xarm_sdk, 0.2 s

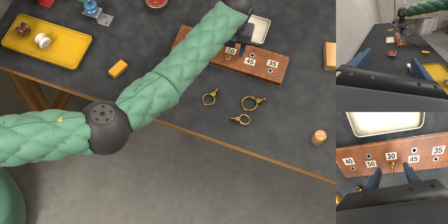R 1051 -309 57, 0 1 -100, 67 -74 0, 60. L 828 211 233, 54 -80 -24, -83 -48 -29, 110. Camera 455 -925 1301, 24 39 -89, 84 -54 -1
right.set_servo_cartesian([1051.4, -309.0, 57.2, -179.8, -0.2, 42.4])
right.set_gripper_position(464)
left.set_servo_cartesian([828.0, 210.9, 232.5, -130.5, -67.9, -107.5])
left.set_gripper_position(850)

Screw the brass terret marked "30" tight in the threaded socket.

right.set_servo_cartesian([1040.1, -309.2, 90.0, -182.2, -2.0, 42.5])
left.set_servo_cartesian([828.0, 210.9, 232.4, -130.3, -67.9, -107.7])
